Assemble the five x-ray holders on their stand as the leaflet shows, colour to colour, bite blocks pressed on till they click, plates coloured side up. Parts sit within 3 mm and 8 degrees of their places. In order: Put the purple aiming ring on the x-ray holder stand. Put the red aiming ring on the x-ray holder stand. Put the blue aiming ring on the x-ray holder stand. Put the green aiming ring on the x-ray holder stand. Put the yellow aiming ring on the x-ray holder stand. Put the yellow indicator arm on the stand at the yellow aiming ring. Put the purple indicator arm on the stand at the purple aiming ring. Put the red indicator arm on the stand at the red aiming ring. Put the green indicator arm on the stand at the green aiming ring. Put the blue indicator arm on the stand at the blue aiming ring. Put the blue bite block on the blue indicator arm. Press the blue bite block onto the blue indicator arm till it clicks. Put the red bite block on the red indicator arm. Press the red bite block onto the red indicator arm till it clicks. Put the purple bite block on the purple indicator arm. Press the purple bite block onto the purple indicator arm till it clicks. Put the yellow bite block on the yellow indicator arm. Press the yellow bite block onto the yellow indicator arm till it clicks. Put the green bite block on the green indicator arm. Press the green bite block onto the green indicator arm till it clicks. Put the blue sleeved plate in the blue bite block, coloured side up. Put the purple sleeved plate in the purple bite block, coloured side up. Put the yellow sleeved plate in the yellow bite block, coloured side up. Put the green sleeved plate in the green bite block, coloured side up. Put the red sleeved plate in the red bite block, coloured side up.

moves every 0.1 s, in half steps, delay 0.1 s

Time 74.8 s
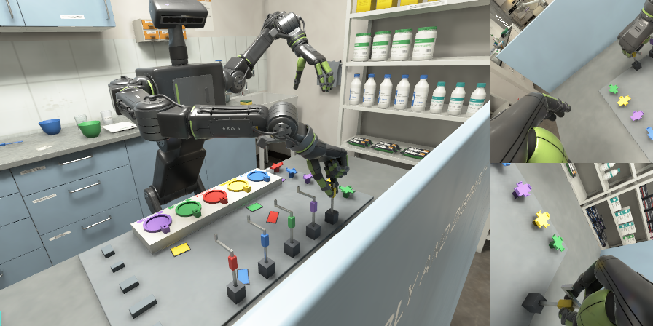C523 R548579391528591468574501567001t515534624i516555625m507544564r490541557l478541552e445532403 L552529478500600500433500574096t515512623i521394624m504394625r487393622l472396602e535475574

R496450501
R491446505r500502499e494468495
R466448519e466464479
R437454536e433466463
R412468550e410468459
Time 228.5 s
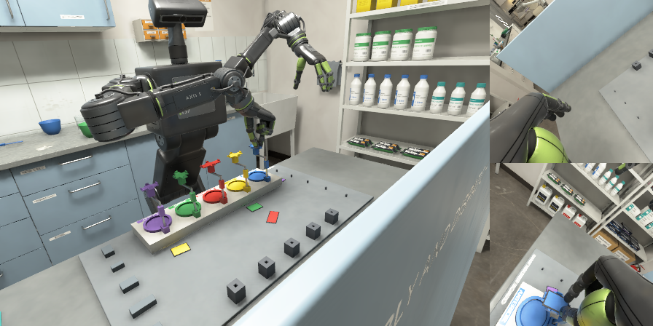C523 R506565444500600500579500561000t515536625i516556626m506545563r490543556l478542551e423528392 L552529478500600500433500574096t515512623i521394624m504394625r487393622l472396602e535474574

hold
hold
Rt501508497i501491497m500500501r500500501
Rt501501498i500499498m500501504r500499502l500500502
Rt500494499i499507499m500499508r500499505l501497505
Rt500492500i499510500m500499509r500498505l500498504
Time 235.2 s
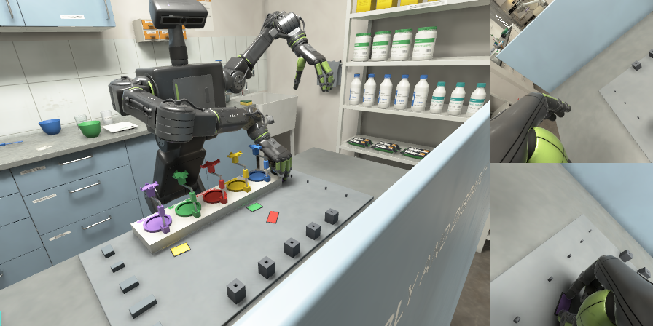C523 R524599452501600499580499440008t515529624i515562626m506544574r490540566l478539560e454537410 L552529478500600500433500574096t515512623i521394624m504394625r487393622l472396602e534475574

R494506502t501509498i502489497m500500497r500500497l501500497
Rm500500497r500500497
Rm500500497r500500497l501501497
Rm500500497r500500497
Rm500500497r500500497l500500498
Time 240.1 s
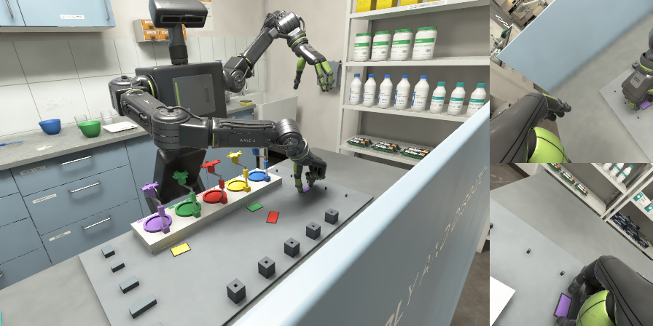C523 R541600433499600500576501564021t515522624i515572625m507543574r490540566l478539560e451540409 L552529478500600500433500574096t515512623i521394624m504394625r487393622l472396602e534474574

R496458501
R497466500
hold
hold
hold
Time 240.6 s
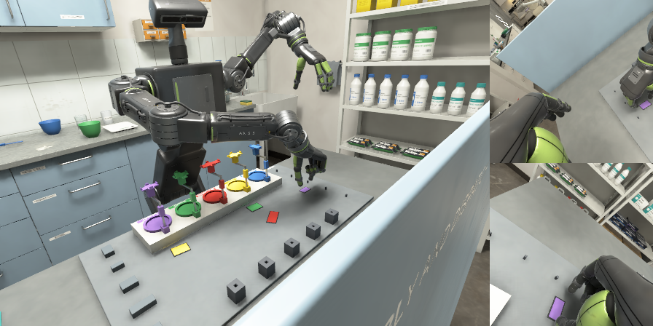C523 R541594433499600500577501564021t515522624i515572625m507543574r490540566l478539560e451538408 L552529478500600500433500574096t515512623i521394624m504394625r487393622l472396602e534474574

Rt500499501i499502501
Rt500492502i499510502
Rt500480502i499521501
Rt500472499i500526498
Rt500475497i501522497
hold
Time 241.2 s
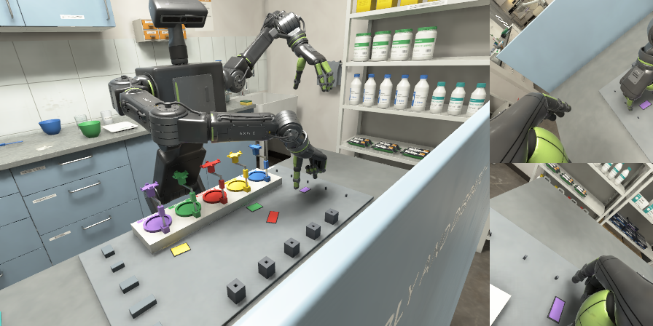C523 R541594433499600500576501564064t515494625i515601625m507543574r490540566l478539560e451538408 L552529478500600500433500574096t515512623i521394624m504394625r487393622l472396602e534474574

hold
hold
hold
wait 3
R496490501500514500500t500511501i500495501e495486494
R494484499500532500500t501516501i500488501e485472484
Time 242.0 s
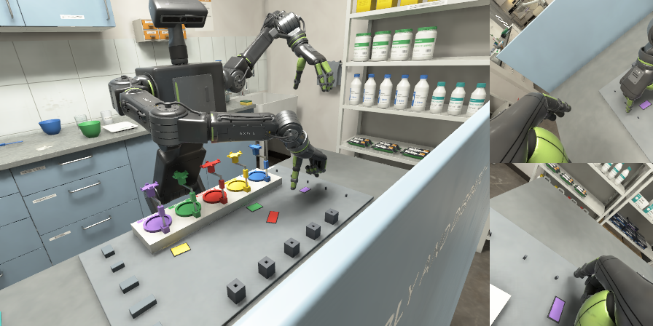C523 R541594433499600500577501563070t515488623i515603624m507543574r490540566l478539560e450537407 L552529478500600500433500574096t515512623i521394624m504394625r487393622l472396602e535474574

R493486498500550500500t500515498i500489500e476458478
R490492497500562500500t500511492i500493498
R490494497500566500500t501512485i500491488e489458489 Le502500499
R492498499502566499500t501510486i501488483e491490495
R493502501500568497500t501511490i501490485e500514500
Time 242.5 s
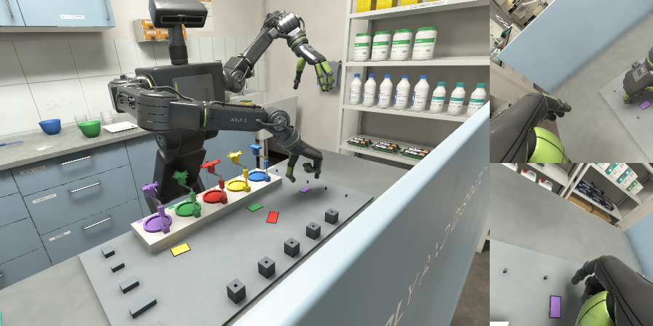C523 R540592432499600500598501518035t516513613i515583619m507543574r490540566l478539560e446527403 L552529478500600500433500574096t515512623i521394624m504394625r487393622l472396602e535474574

R493502498499572498500t500508496i501491493
R494500495499576498500i499501502l500500499
R492502496500576500500t500501500i499500500
R493506498500570500500t500498500i501498499
R493508498500562500500t500500499i501493496m500500499r500500498l501500499
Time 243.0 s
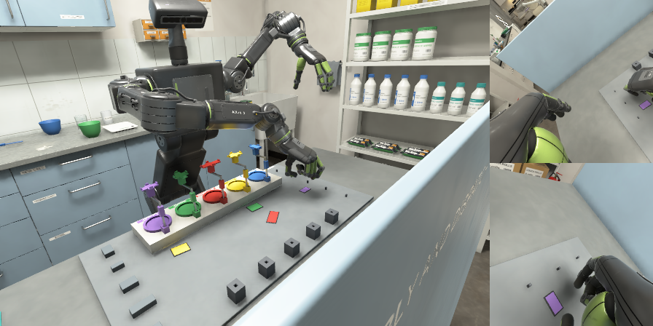C523 R538593431500600501588500453023t516522607i516576609m507543574r490540566l478539559e450530406 L552529478500600500433500574096t515512623i521394624m504394625r487393622l472396602e534475574

R493508498498550501500t500498500i501498499r500500499l501500500
R494508499498536501500t500500499i500499500m499500501r500500501
R496506501500520500500t500499500i500500501l500500501
R497502500500508500500i500499500m500500501r500500501
R496498498t500503500i500497499m500500498r500500498l500500499
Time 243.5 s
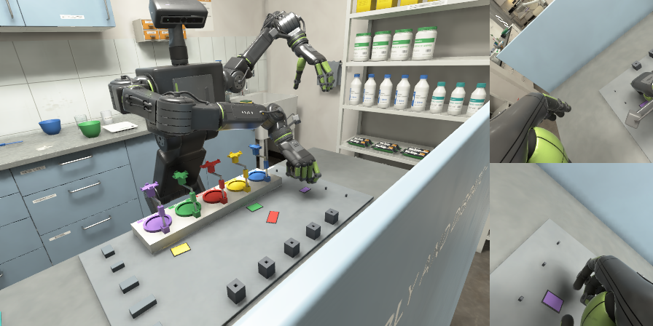C523 R538596431500600500567500426022t516520606i517572607m506543574r490540566l479539559e455533411 L552529478500600500433500574096t515512623i521394624m504394625r487393622l472396602e534475574

Rt500504500i500496499m500500497r500500497l501500497
Rt500500501i500500501m500500501r500500501l500500501
R497510500t500500501m500500502r500500502l500500502
R499526498
R499532498t500501500i500501500e501514504
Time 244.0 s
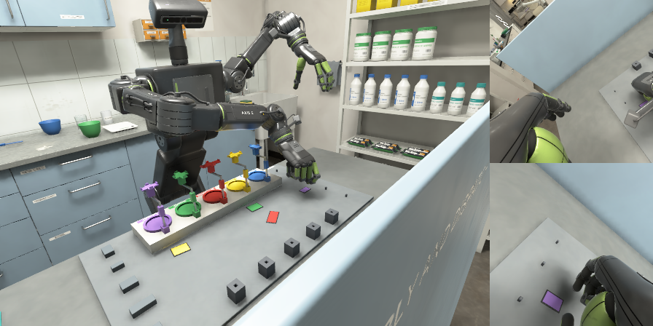C523 R538597430500600500567500425019t516522607i517570608m506543574r490540566l479539560e455534411 L552529478500600500433500574096t515512623i521394624m504394625r487393622l472396602e534475574

R497528500e501512504
R497522500e500508503
R496516501e504512505
R498508501e498508501
R498502501e502506503
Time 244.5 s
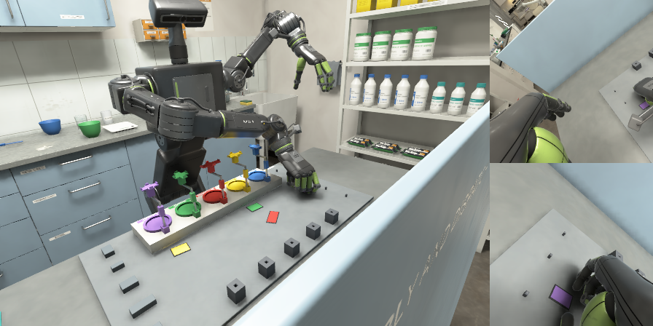C523 R538604430500600500567500425019t516523607i517571608m506543574r490540566l479539560e455537412 L552529478500600500433500574096t515512623i521394624m504394625r487393622l472396602e535474574

Re501500502
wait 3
R497500500
hold
hold
R496500501
hold
Rt501500499
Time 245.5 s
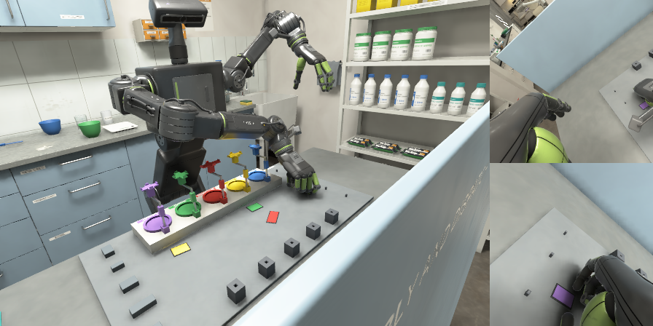C523 R538604430500600500567500426019t517523606i517571607m506543574r490540566l479539560e455537412 L552529478500600500433500574096t515512623i521394624m504394625r487393622l472396602e535474574

hold
Rt501502500i500498501
R497500500t500504500i500495500
Rt500504500
Rt500503500i501495500
Rt500502500i500495500
R497500502t500502500i500495500
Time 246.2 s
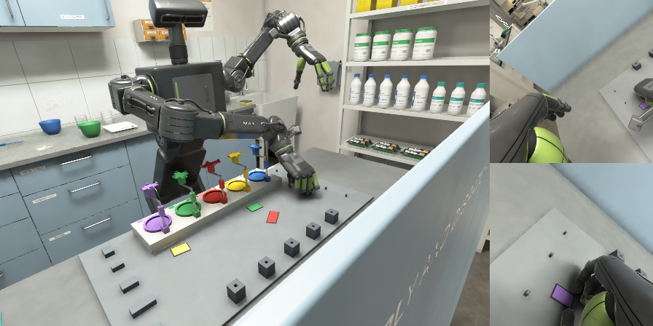C523 R538605430500600500567500425011t517528606i518565607m506543574r490540566l479539560e455537412 L552529478500600500433500574096t515512623i521394624m504394625r487393622l472396602e535474574

Rt500497500i501495500
Ri501496500
Ri501496500
Ri500496501
Ri500496501
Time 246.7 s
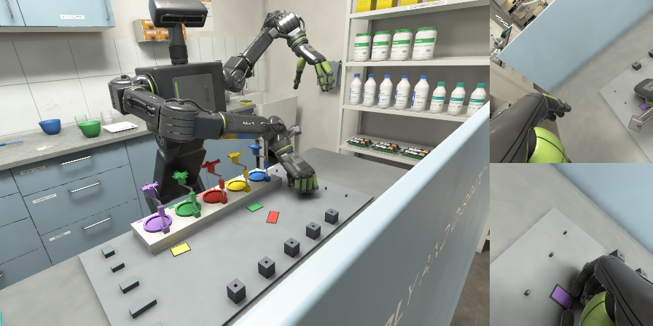C523 R538605430500600500567500425011t517526606i519560607m506543574r490540566l479539560e455537412 L552529478500600500433500574096t515512623i521394624m504394625r487393622l472396602e535474574

Ri500496501
Ri501495500
Rt500501500i500499499
R497500502500498500500t500504499i500497498m500500498r500500498l500500498
Rt500505499m500500497r500500497l501500497
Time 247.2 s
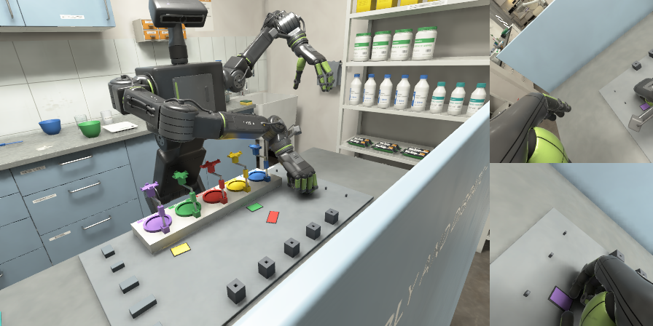C523 R538604430500600500567500426010t517525607i518558608m506543574r490540566l479539560e455537412 L552529478500600500433500574096t515512623i521394624m504394625r487393622l472396602e535474574

Rm500500497r500500497
Rt500503498m500500497r500500497l501500497
Rt500502498m500500497r500500497
Rm500500497r500500497l500500498
Rm500500497r500500497l500500498
hold
R499498498m500500497r500501498l500501498
